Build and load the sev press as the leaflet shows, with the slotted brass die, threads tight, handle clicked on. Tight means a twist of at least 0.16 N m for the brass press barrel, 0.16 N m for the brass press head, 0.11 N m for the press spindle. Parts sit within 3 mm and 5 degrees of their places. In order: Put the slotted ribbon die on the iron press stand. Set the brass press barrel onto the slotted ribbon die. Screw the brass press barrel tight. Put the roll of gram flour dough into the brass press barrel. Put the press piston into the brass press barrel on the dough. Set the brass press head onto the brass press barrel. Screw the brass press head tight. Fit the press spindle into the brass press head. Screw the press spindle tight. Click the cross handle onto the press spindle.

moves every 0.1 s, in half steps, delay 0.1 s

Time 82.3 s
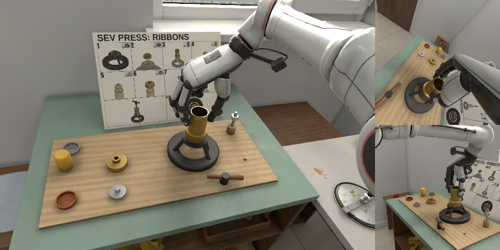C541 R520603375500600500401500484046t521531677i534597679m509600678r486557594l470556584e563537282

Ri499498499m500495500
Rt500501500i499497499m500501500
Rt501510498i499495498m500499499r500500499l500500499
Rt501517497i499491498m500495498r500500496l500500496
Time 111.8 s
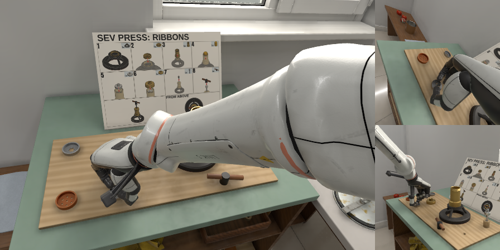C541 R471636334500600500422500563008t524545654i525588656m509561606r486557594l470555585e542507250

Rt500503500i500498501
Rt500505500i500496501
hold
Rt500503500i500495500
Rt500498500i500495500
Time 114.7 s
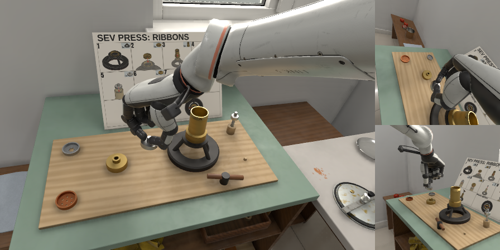C541 R491602350500600501416500554000t525550655i526579656m509564590r486561580l469559573e554500246

R565454552498492501500
R569470557500492500500
R572486560500492500500
R574494560500494500500
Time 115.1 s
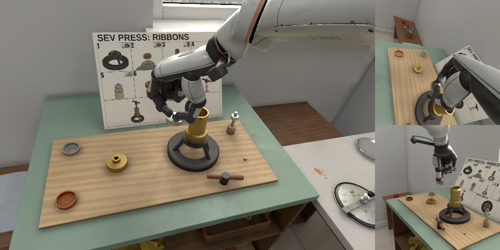C541 R505594362500600500413500549000t524549655i526578656m509563590r486561580l469559573e559503252

R568498553500494500500
R554498541500494500500
R538498531
R525498520
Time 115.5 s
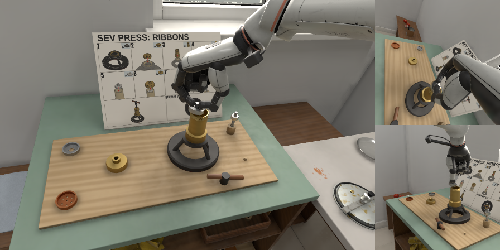C541 R518594373500600500411500545000t524549655i526578656m509563590r486561580l469559573e563510261

R510496507
R504496501500500500500
R501498498
hold
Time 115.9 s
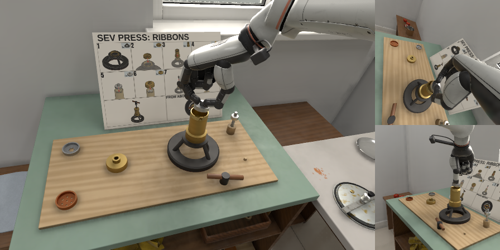C541 R520593375500600500411500545000t524549655i526578657m509563590r486561580l469559573e564512264

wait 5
R499498498
hold
hold
R499496498
hold
Rt502509496m500501499
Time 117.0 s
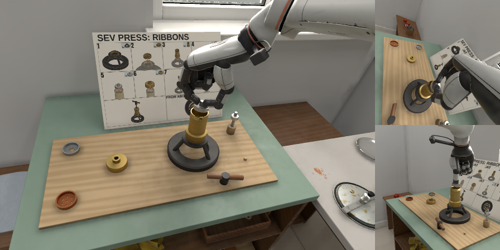C541 R520594375500600500411500545000t524549655i526578657m509563590r486561580l469559573e564512264

R497500497
R495504497
R495510497
R498516499
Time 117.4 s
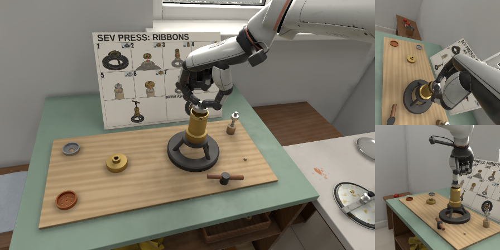C541 R519595375500600500411500545001t524550655i526578657m509564589r486561580l469559573e564512264

R499516498
R501514498i501494497
R500514500
R498512501
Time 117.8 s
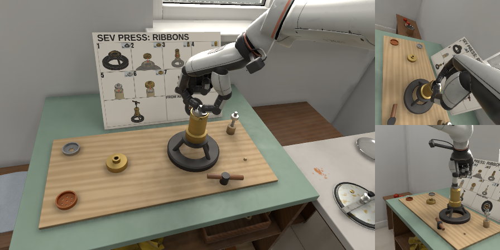C541 R520598375500600500411500545001t525549655i526577656m509564589r486561580l469559573e564512264

hold
hold
Rt501507497i501495498
Rt500502499i500498499
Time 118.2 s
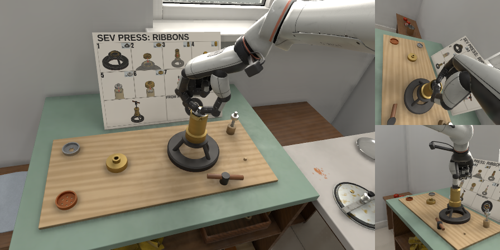C541 R520599375500600500411500545001t525549655i526578657m509564589r486561580l469559573e564513265

Rt500499500i500501500
Rt500498500i500502500
Rt500498500i500503500
R501498498t500494500i499510500m500498507r500499502l501497504
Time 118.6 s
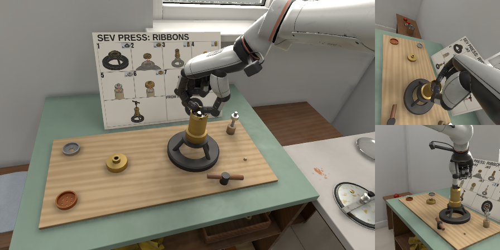C541 R519599375500600500411500545002t525548655i526578656m509564589r486561580l469559573e563513265

Ri499510500m500497510r500497509l500498504
Rt500497499i499508500m500498512r500498506l501497508
Rm500500509r500499504
Rt500501500m500500506r500500503l500500504
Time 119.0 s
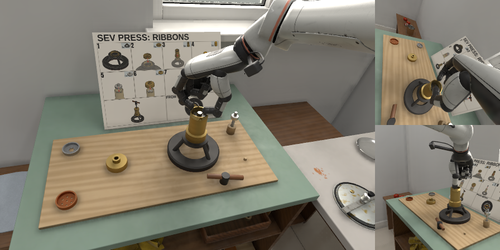C541 R519599375500600500411500545011t524543655i525589657m509561600r486558587l469556579e563513265

R501496498l500500502
R501488498m500500502r500500503l500500503
R501476498r500500503
R499460498r500500503l501500502
